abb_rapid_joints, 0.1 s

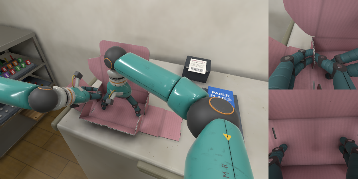R joints 112 31 -69 76 84 -93 -22, 555 21 796, 1 0 -100, -1 100 0, 126, tips 0 -73 145, 12 72 146, -12 71 146. L joints 91 70 -70 130 -157 71 1, 578 136 831, 81 -15 -57, -13 -99 9, 0, tips 0 7 145, 12 -6 144, -12 -7 146. Torso joints 347. Base. Camera 194 -158 1269, 70 24 -68, 32 -95 0
T_ROB_R: MoveAbsJ [111.5,31.0,-69.0,75.7,83.6,-92.5,-22.5], vmax, fine, tool0;
T_ROB_R: g_MoveTo 126.1;
T_ROB_R: Set_thumb [0.0,-73.1,144.9];
T_ROB_R: Set_index [11.5,71.6,146.0];
T_ROB_R: Set_middle [-11.5,71.5,146.0];
T_ROB_L: MoveAbsJ [91.2,69.7,-70.2,130.5,-157.3,71.4,0.8], vmax, fine, tool0;
T_ROB_L: g_MoveTo 0.0;
T_ROB_L: Set_thumb [0.0,7.3,144.8];
T_ROB_L: Set_index [11.5,-6.2,144.1];
T_ROB_L: Set_middle [-11.5,-6.7,146.0];
Set_torso [346.7];
Set_base [0.0,0.0,0.0];

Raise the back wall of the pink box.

T_ROB_R: MoveAbsJ [111.4,31.8,-69.6,77.6,83.2,-93.2,-21.2], vmax, fine, tool0;
T_ROB_R: g_MoveTo 111.7;
T_ROB_R: Set_thumb [0.0,-69.1,147.0];
T_ROB_R: Set_index [11.5,72.1,147.0];
T_ROB_R: Set_middle [-11.5,71.5,147.0];
T_ROB_L: MoveAbsJ [91.1,69.4,-70.7,129.5,-156.2,70.6,0.2], vmax, fine, tool0;
T_ROB_L: Set_thumb [0.0,-20.3,126.7];
T_ROB_L: Set_index [11.5,14.6,134.5];
T_ROB_L: Set_middle [-11.5,14.7,134.0];
Set_base [0.1,-0.2,0.0];
